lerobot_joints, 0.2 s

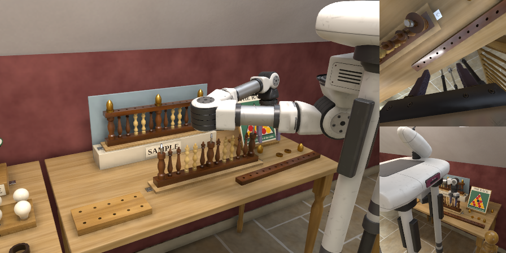R joints -46 86 84 134 79 98 -61, 523 -121 157, -17 1 -99, -48 -87 7, 64. Torso joints 633. Base. Camera -121 853 635, 70 -61 -36, -65 -76 3
{"j1.pos": -45.7, "j2.pos": 85.8, "j3.pos": 84.0, "j4.pos": 134.3, "j5.pos": 78.8, "j6.pos": 98.1, "j7.pos": -60.8, "grip.pos": 58, "t1.pos": 632.8, "forward.pos": 0.0, "left.pos": 0.0, "turn_left.pos": 0.0}

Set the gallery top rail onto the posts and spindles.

{"j1.pos": -39.5, "j2.pos": 85.1, "j3.pos": 87.7, "j4.pos": 135.3, "j5.pos": 85.9, "j6.pos": 97.2, "j7.pos": -45.3, "grip.pos": 58, "t1.pos": 632.7, "forward.pos": 0.0, "left.pos": 0.0, "turn_left.pos": 0.0}
